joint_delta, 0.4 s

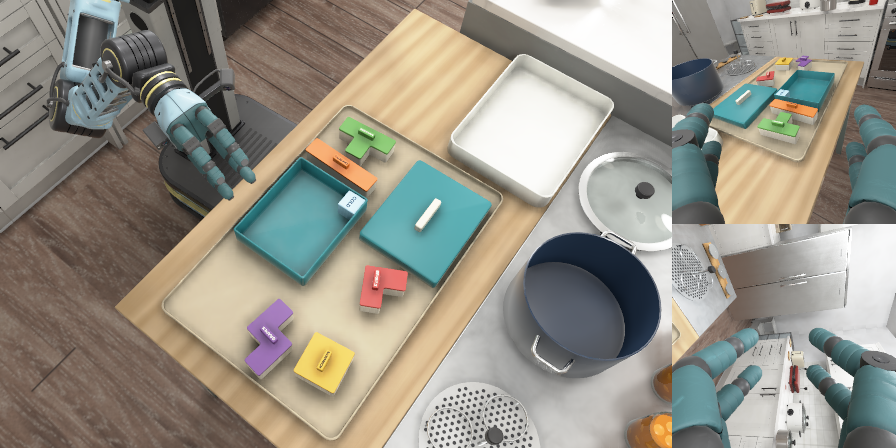R joints 18 49 21 119 31 -64 29, 562 -482 437, 96 -25 -14, 10 -18 98, 41, tips 19 -29 132, 19 28 131, -19 28 131, -19 -28 131. L joints -14 30 7 142 -100 61 -135, 395 99 250, 46 -84 -27, -89 -44 -15, 112, tips 19 66 131, 19 -66 131, -19 -66 131, -19 66 131. Torso joints 707. Base. Camera 889 -740 1065, -25 39 -89, 83 56 2

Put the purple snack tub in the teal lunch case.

R645588140284002832003501t500500499i500501500m500501500r500499500 L499500500500501500498500
